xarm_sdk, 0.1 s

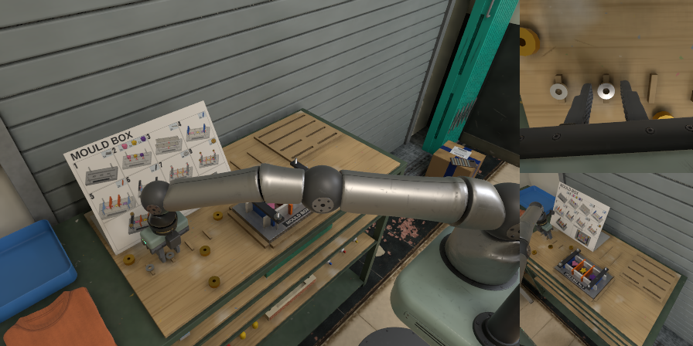R 591 518 33, 10 1 -99, 9 -100 0, 35. Camera -15 710 807, 59 -49 -64, -65 -76 0
arm.set_servo_cartesian([590.6, 517.9, 33.4, 179.8, -5.9, 5.0])
arm.set_gripper_position(267)

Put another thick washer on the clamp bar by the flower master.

arm.set_servo_cartesian([591.2, 518.7, 33.4, 179.9, -5.9, 5.0])
arm.set_gripper_position(0)
